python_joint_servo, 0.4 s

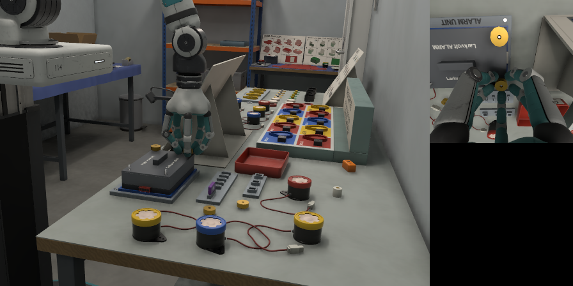R joints -5 30 129 0 21 -29, 454 35 871, 0 0 -100, 82 57 0, 30, tips 0 -23 146, 23 -7 146, 13 19 146, -13 19 146, -22 -7 146. Torso joints 734. Base. Camera 761 -900 1168, -24 93 -28, 97 26 4
arm.servo_j([-0.089, 0.528, 2.246, -0.006, 0.365, -0.506])
arm.gripper.move(0.030)
arm.move_thumb(0.000, -0.023, 0.146)
arm.move_index(0.023, -0.007, 0.146)
arm.move_middle(0.013, 0.019, 0.146)
arm.move_ring(-0.013, 0.019, 0.146)
arm.move_little(-0.022, -0.007, 0.146)
torso.move(0.734)
base.move(0.000, 0.000, 0.000)

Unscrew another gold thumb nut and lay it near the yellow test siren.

arm.servo_j([-0.090, 0.530, 2.241, -0.013, 0.373, 0.228])
arm.gripper.move(0.021)
arm.move_thumb(0.000, -0.019, 0.146)
arm.move_index(0.019, -0.006, 0.146)
arm.move_middle(0.010, 0.015, 0.147)
arm.move_ring(-0.011, 0.016, 0.146)
arm.move_little(-0.017, -0.006, 0.146)
